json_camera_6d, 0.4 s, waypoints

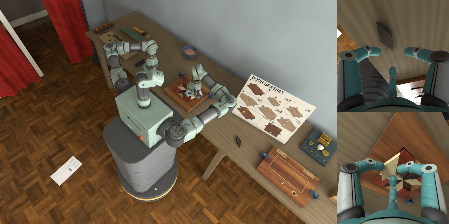R 178 -123 1439, -4 56 83, -81 -50 30, 29, tips 0 -30 134, 15 10 132, -16 10 132. L -128 -323 1570, -4 56 83, 60 -65 47, 58, tips 0 37 139, 32 -19 139, -32 -19 139. Base. Camera 1995, 4 -56 -83
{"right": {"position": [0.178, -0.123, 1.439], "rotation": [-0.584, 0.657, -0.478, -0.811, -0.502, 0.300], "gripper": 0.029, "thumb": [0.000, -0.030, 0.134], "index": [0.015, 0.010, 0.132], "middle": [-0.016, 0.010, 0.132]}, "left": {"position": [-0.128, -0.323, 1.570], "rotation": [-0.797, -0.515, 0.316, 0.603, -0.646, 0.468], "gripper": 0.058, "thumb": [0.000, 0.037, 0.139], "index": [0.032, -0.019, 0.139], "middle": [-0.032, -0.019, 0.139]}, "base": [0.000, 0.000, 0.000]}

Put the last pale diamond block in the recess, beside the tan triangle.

{"right": {"position": [0.125, -0.146, 1.472], "rotation": [-0.404, 0.750, -0.524, -0.914, -0.358, 0.192], "gripper": 0.013, "thumb": [0.000, -0.021, 0.129], "index": [0.013, 0.004, 0.129], "middle": [-0.015, 0.003, 0.129]}, "left": {"position": [-0.161, -0.328, 1.601], "rotation": [-0.772, -0.545, 0.328, 0.634, -0.624, 0.456], "gripper": 0.059, "thumb": [0.000, 0.037, 0.139], "index": [0.032, -0.019, 0.139], "middle": [-0.032, -0.019, 0.139]}, "base": [0.000, 0.000, 0.000]}
